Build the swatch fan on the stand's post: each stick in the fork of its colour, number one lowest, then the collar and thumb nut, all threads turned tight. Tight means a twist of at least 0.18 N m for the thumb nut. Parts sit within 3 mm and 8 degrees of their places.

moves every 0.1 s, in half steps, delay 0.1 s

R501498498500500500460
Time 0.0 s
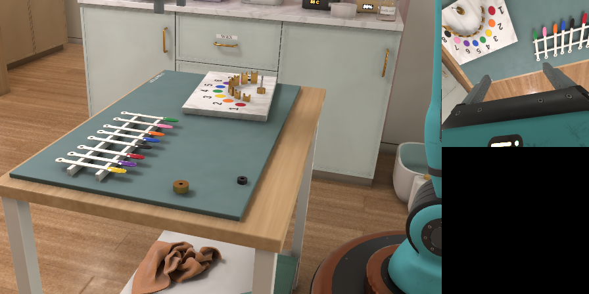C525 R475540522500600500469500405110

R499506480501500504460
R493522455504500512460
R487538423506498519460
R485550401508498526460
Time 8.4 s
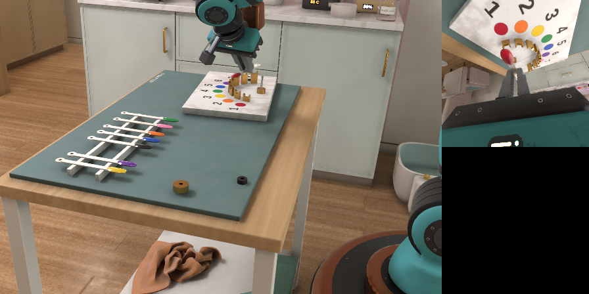C525 R520575532533575557414500550009

hold
hold
R501498498
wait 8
R516518508
R529536515
R529538515
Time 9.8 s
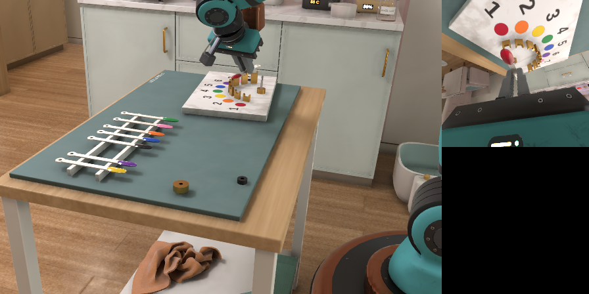C525 R521578533533575557414500550009

R516526508
R504516499
R501516498
R501520498
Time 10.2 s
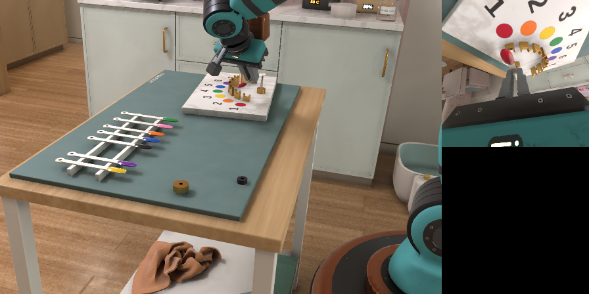C525 R523582534533575557414500550009

R503526499
R503532499
R503534499
R500528500
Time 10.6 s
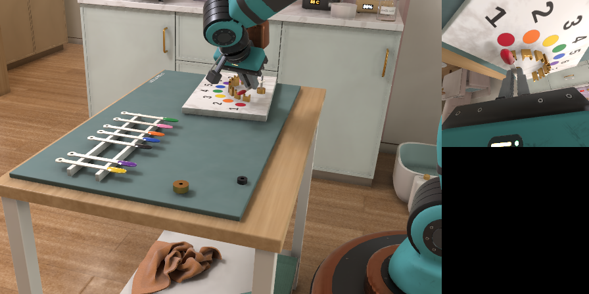C525 R523588534533575557414500550009

R500520500
R501510498
hold
hold
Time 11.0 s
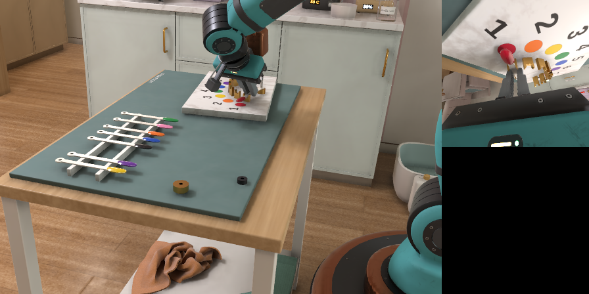C525 R523590534533575557414500550009

hold
R502498501500500500504
hold
hold
R501498498
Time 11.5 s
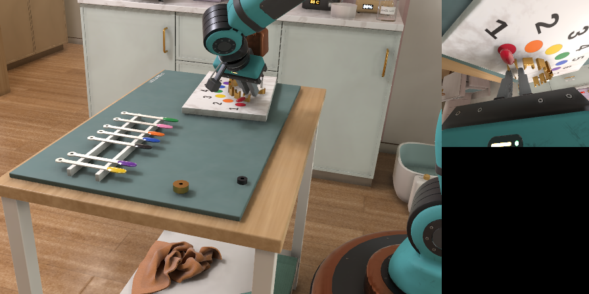C525 R523590534533575557414500550013

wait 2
R500476500500496500500
R500456500499490502506
R493442495499478502500
R486444486499466502500
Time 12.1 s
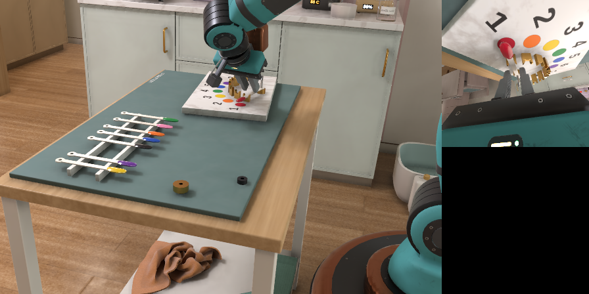C525 R523585534530576558411500546019

R471458475498456499500
R462470465498452499500
R452484455497452501500
R448494449497452501500
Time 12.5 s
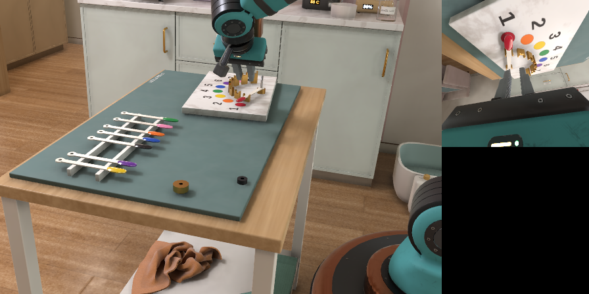C525 R517579529514576563402501521019

R444500443497452501500
R444500443497452501500
R443500441499452502500
R443500441497452501500
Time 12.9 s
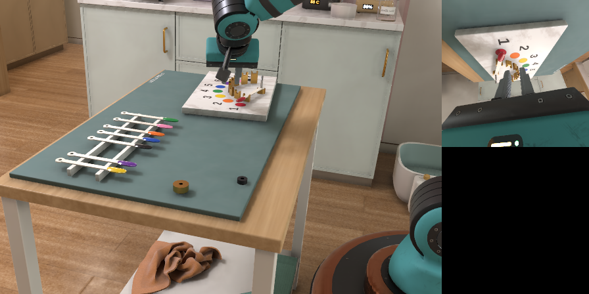C525 R508579521498577564400501496019

R443502439497452501500
R443502439497452501500
R443500439497452501500
R443500439497452501500
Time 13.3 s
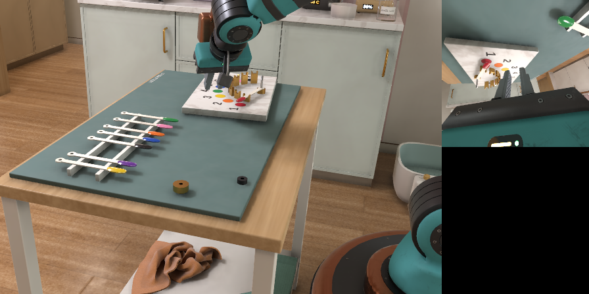C525 R497580510478578559406501465019

R443500439497452501500
R444502437497452501500
R444500437497452501500
R444500437498452499500
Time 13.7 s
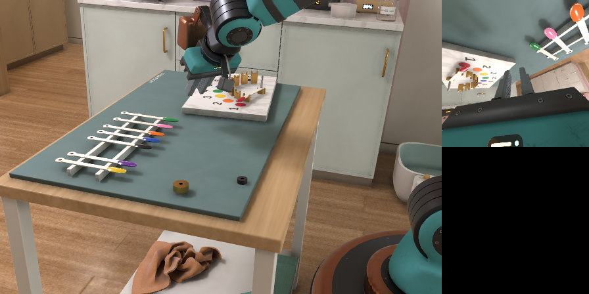C525 R487581499463578550420501440019

R444500437498452499500
R447502436498452499500
R447504436496452499500
R449506437496452499500
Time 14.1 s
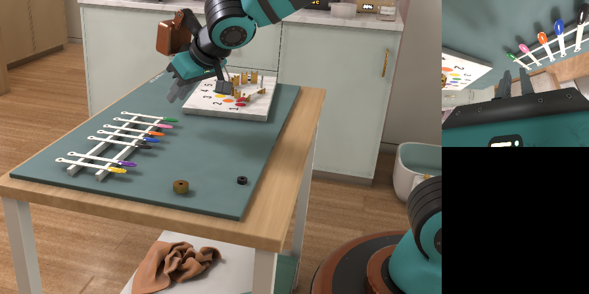C525 R477581489452579537440501420019

R449514437496452499500
R450522439497452501500
R457530448497458501500
R466530458497466501500
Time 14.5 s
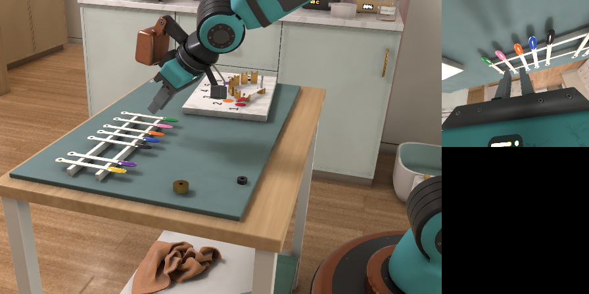C525 R468584478444580522464500407019

R480522474
hold
R499502497500498500500
R502498501
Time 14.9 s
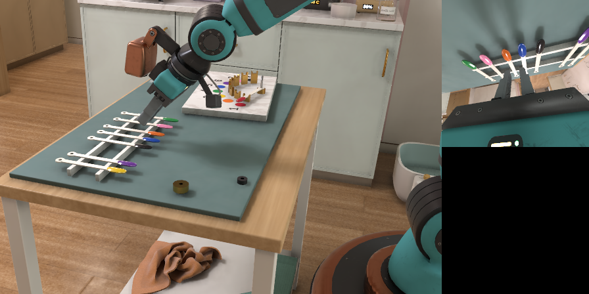C525 R466587475442580517472500404019

hold
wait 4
R489504507
R476510513
R463522521
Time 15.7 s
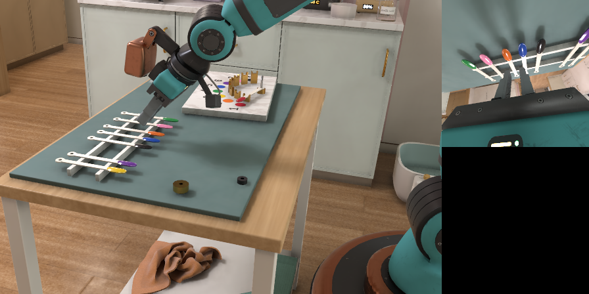C525 R465588476442580517472500404019

R458528523
R468530518
R483528511
R497516503
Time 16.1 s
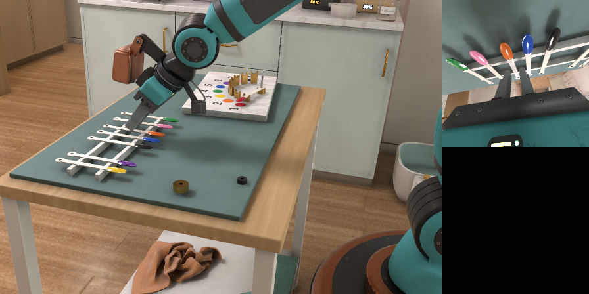C525 R458593479443580516472500404019

hold
R501500498
R501498498500500500495
hold
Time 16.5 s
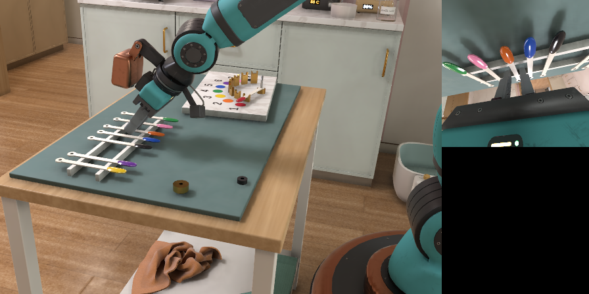C525 R458595479442580517472500404014

R502498501500500500496
hold
R502498501500500500497
hold
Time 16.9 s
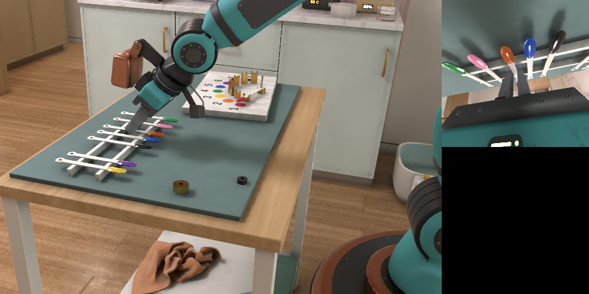C525 R458595479442580517472500404009

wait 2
R504476501500504500500
R507454505500512500500
R511438510500524500500
R517438517500536500500
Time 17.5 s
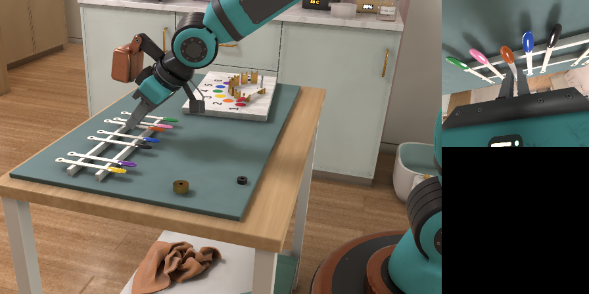C525 R459589480444580520467500406009

R523444523502546501500
R528448527502550501500
R533456531502550501500
R536462534500548500500
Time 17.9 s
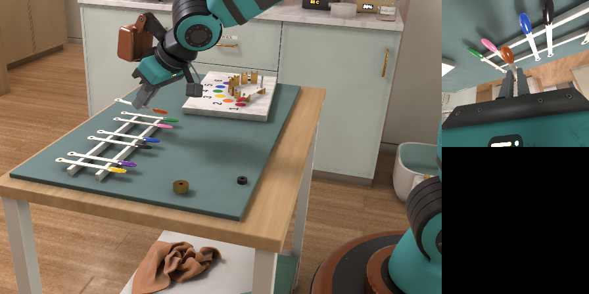C525 R463580484451580535442500418009

R541472538500548500500
R545478540500550500500
R550486544500550500500
R554490545500550500500
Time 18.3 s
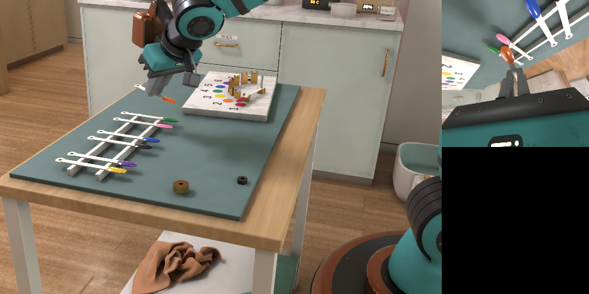C525 R470577491463580547421499438009

R555494548501550498500
R557498548501550498500
R558498546501548498500
R558498546503548499500
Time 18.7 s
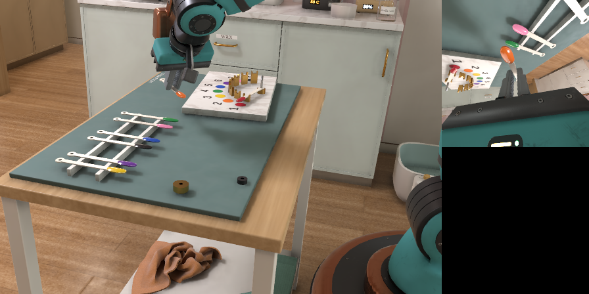C525 R480576499478580555407500464009

R558498545503550499500
R558500545500550500500
R558500545500550500500
R558498545500548500500
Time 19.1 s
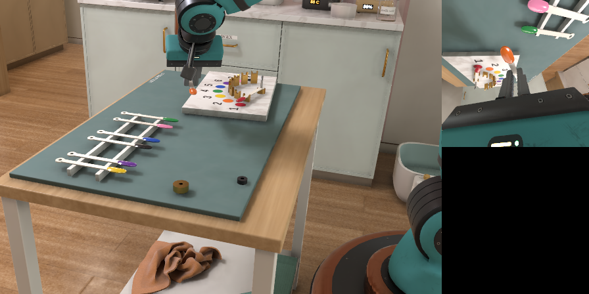C525 R490576507495580560400499492009

R559498543501548498500
R559498543501550498500
R559498543501550498500
R559498543500550500500
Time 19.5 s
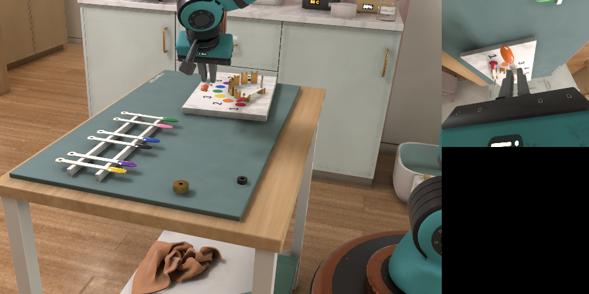C525 R499576514513580559402500521009

R558498540500548500500
R558498540500548500500
R558500540501550498500
R558500540501550498500
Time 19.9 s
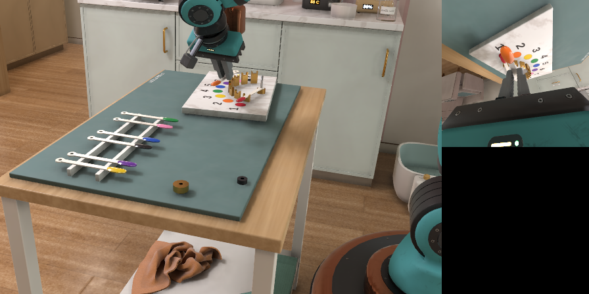C525 R509576521528580553412499548009

R558504540501550498500
R557506538500548500500
R550512533500540500500
R540514525500532500500
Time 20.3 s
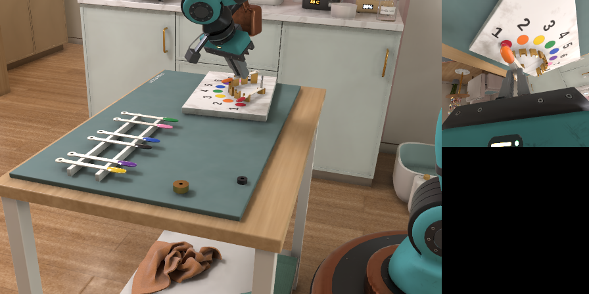C525 R519578527542580542430500571009

R524510515501520498500
hold
hold
R503498499
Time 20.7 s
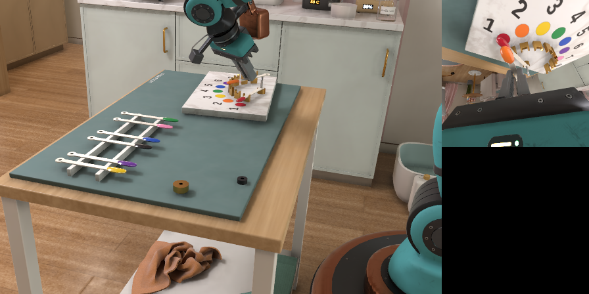C525 R522579530546580538436500577009

hold
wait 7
R497500514
R492502529
R487504542
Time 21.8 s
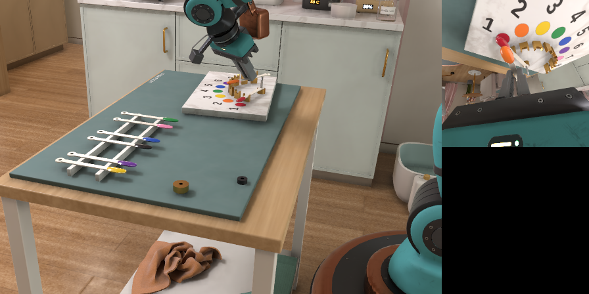C525 R521579531546580539436500577009

R487504542
R494506530
R497506514
R501510503
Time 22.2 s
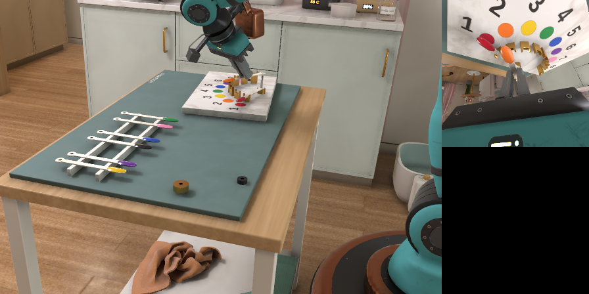C525 R520581537546580538436500577009

R500514500
R501522498
R501526498
R501530498
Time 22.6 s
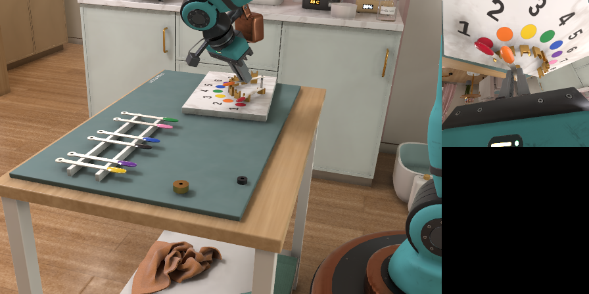C525 R519584537546580539436500577009

R503530499
R503526499
R503518499
R501510498
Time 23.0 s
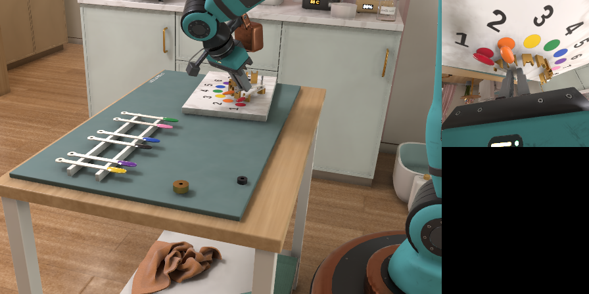C525 R520589537546580539436500577009

hold
hold
hold
R501498498500500500504
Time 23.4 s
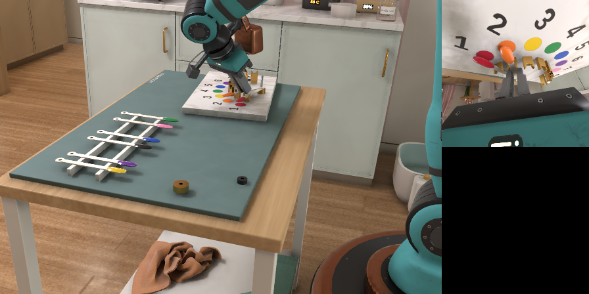C525 R520590537546580539436500577009

hold
hold
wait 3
R502474501500496500500
R499452497500488500506
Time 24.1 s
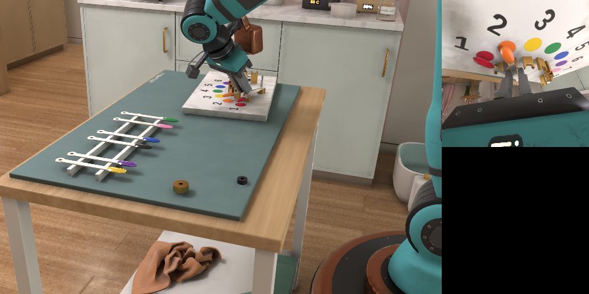C525 R519590537546580539436500577013

R491438488500476500500
R482442474502464501500
R470460455502454501500
R460474439502452501500
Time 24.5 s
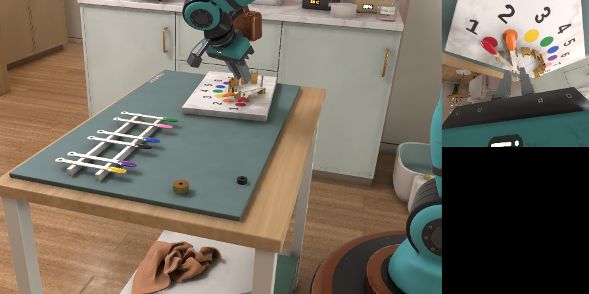C525 R517580534538580547423500564019

R453490425502450501500
R448496420502450501500
R447500417502450501500
R448500415502452501500
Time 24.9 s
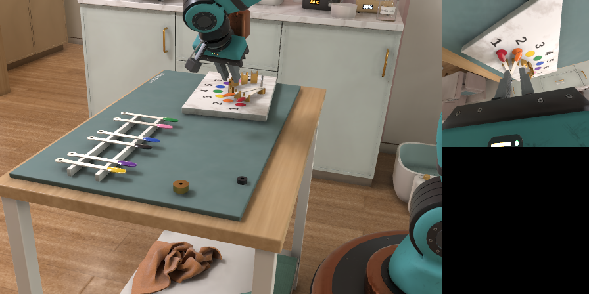C525 R509579523525579556409499542019

R446502414500452500500
R446500414500452500500
R446500414500450500500
R448500415502450501500
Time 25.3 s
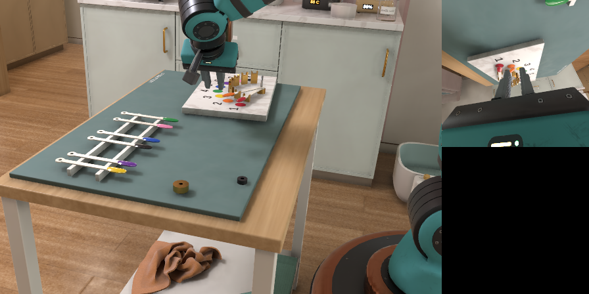C525 R498579507507578562401500511019

R446500414502450501500
R447500413502452501500
R445500412499452502500
R447500413499450502500
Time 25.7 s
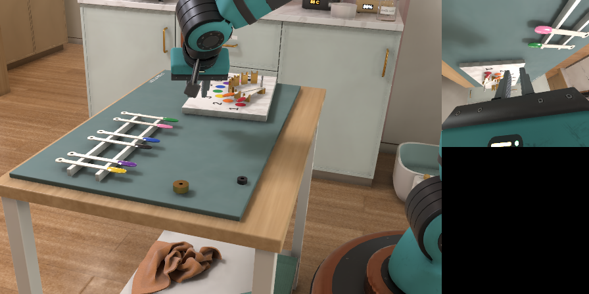C525 R489580492488577563402500481019

R447500413499450502500
R447500411501450503500
R445500410501450503500
R445500410499450502500
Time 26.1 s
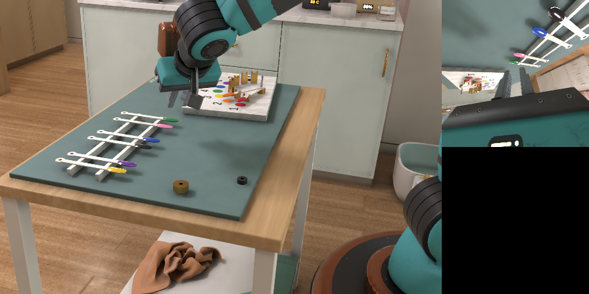C525 R480580479472577558410500457019

R445500410499450502500
R446500408499450502500
R448498409499450502500
R448498409499450502500
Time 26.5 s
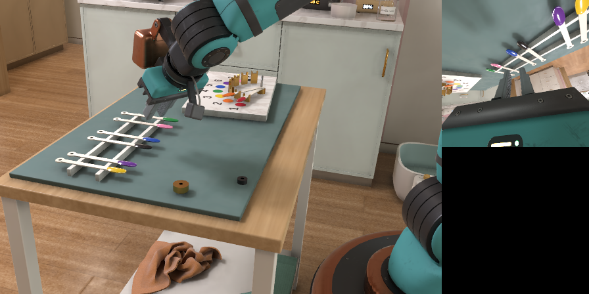C525 R470580463456576548426500432019

R448498409499452502500
R449502407501452503500
R451512408499452502500
R453522413499452502500
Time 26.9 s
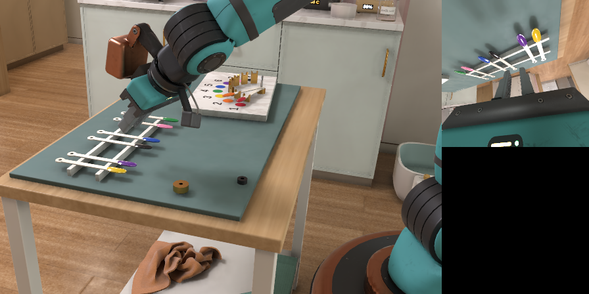C525 R461580447444576534448501414019

R459532426499458502500
R468536442499466502500
R483530466499478502500
hold
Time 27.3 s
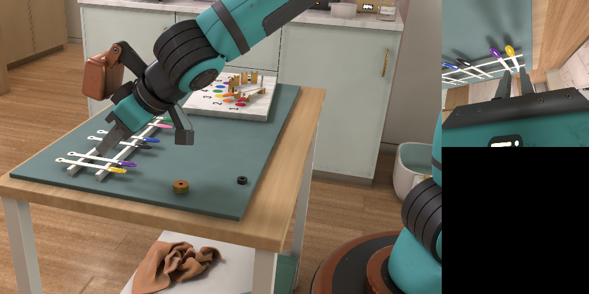C525 R454586435437575520470501405019

hold
R502498501
hold
hold
hold
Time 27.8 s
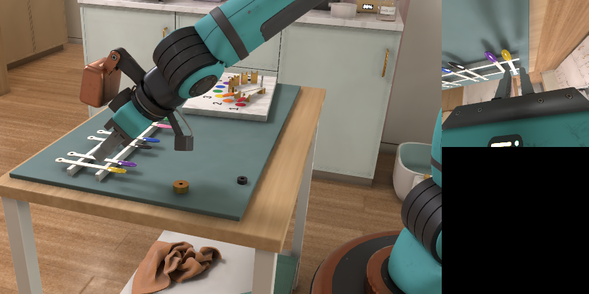C525 R454587434436575518473500404019

hold
R501496503
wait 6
R490504509
R477512515
R464522523
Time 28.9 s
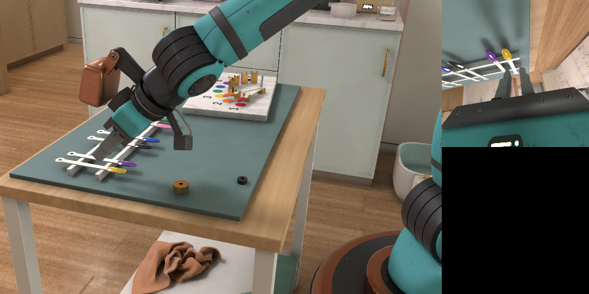C525 R452588435436575518473500404019

R460528524
R470528519
R483528511
hold
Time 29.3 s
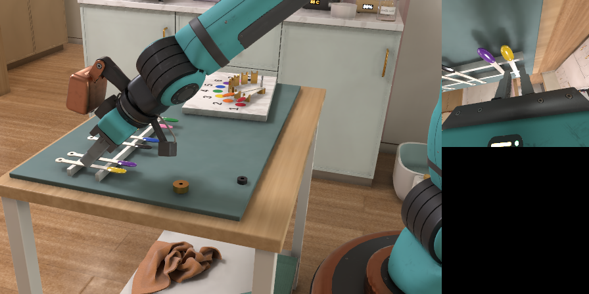C525 R446593438437575518473500404019

hold
R502500501
R502498501500500500495
hold
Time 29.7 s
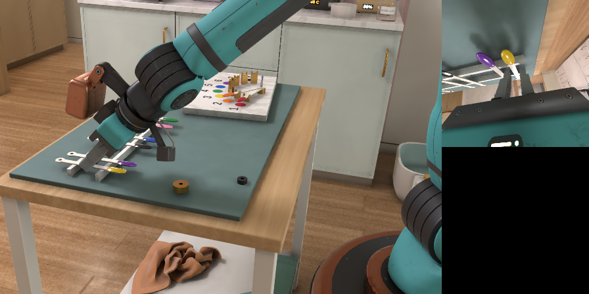C525 R446595438436575518473500404014

R502498501500500500496
hold
R502498501500500500497
hold
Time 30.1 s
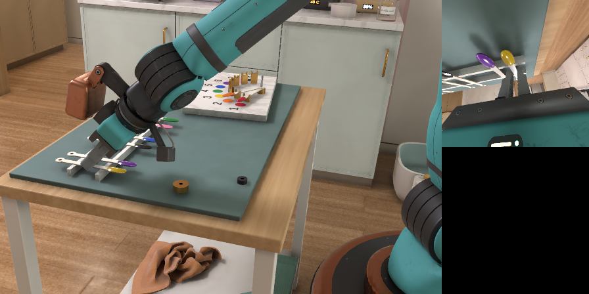C525 R446595438436575518473500404009

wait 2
R503474503500504500500
R505452508500512500500
R511432517500524500500
R518432528500536500500
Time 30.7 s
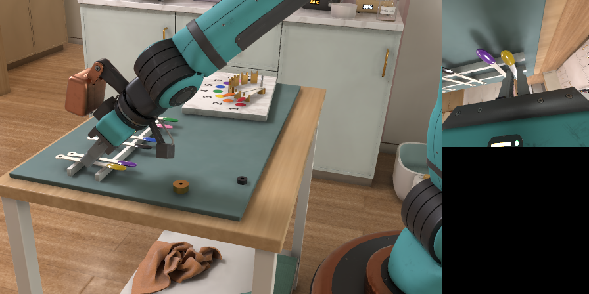C525 R446592439437575520471500404009

R523436536500544500500
R527444544500546500500
R531456550500548500500
R535464555500548500500
